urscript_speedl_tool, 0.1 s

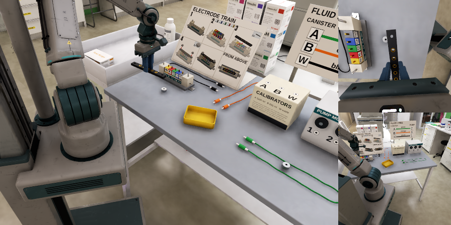R -71 528 967, 0 100 0, -60 0 -80, 21. Base. Camera 637, 2 62 78, 100 -4 0

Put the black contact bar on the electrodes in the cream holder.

speedl(in_tool([0.080, -0.267, -0.008, -0.01, 0.01, 0.14]), a=5)
rq_move(254)
set_base([0.000, 0.000, 0.00])
